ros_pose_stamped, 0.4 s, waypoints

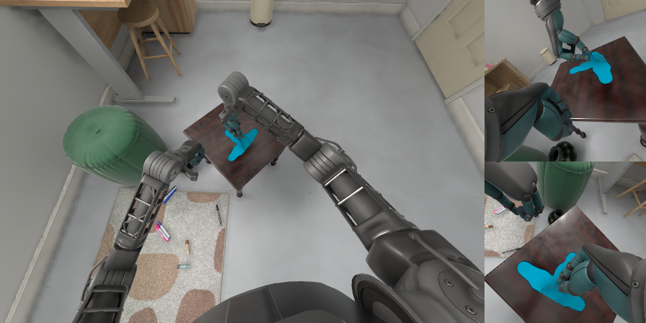R 551 -91 570, -45 -36 -82, 63 52 -58, 0, tips 15 38 125, 24 48 125, 6 49 126, -10 41 59. L 502 91 545, 3 -1 -100, -87 50 -3, 12, tips 14 -32 124, 23 -59 125, 6 -61 125, -10 -43 56. Base. Head -15 69. Camera 214 -15 1159, 35 -9 -93, -26 -97 0
right_pose: {position: {x: 0.5513, y: -0.0908, z: 0.5696}, orientation: {x: -0.405, y: -0.863, z: 0.271, w: 0.135}}
right_gripper: {position: 0.0000}
right_thumb: {thumb_x: 0.0153, thumb_y: 0.0383, thumb_z: 0.1254}
right_index: {index_x: 0.0238, index_y: 0.0476, index_z: 0.1249}
right_middle: {middle_x: 0.0063, middle_y: 0.0487, middle_z: 0.1256}
right_ring: {ring_x: -0.0101, ring_y: 0.0415, ring_z: 0.0590}
left_pose: {position: {x: 0.5024, y: 0.0913, z: 0.5447}, orientation: {x: -0.502, y: 0.865, z: -0.012, w: 0.010}}
left_gripper: {position: 0.0125}
left_thumb: {thumb_x: 0.0143, thumb_y: -0.0325, thumb_z: 0.1240}
left_index: {index_x: 0.0234, index_y: -0.0588, index_z: 0.1254}
left_middle: {middle_x: 0.0059, middle_y: -0.0611, middle_z: 0.1246}
left_ring: {ring_x: -0.0101, ring_y: -0.0429, ring_z: 0.0557}
base: {forward: 0.0000, left: 0.0000, turn_left: 0.000}
head: {pan: -0.263, tilt: 1.200}

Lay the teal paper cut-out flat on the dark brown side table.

right_pose: {position: {x: 0.5514, y: -0.0906, z: 0.5697}, orientation: {x: -0.405, y: -0.863, z: 0.272, w: 0.135}}
right_thumb: {thumb_x: 0.0158, thumb_y: 0.0475, thumb_z: 0.1227}
right_index: {index_x: 0.0232, index_y: 0.0439, index_z: 0.1235}
right_middle: {middle_x: 0.0058, middle_y: 0.0448, middle_z: 0.1235}
right_ring: {ring_x: -0.0101, ring_y: 0.0412, ring_z: 0.0591}
left_pose: {position: {x: 0.5026, y: 0.0912, z: 0.5448}, orientation: {x: -0.501, y: 0.865, z: -0.013, w: 0.009}}
left_gripper: {position: 0.0000}
left_thumb: {thumb_x: 0.0146, thumb_y: -0.0411, thumb_z: 0.1215}
left_index: {index_x: 0.0226, index_y: -0.0550, index_z: 0.1242}
left_middle: {middle_x: 0.0065, middle_y: -0.0555, middle_z: 0.1228}
left_ring: {ring_x: -0.0100, ring_y: -0.0421, ring_z: 0.0562}
base: {forward: -0.0008, left: -0.0040, turn_left: -0.099}
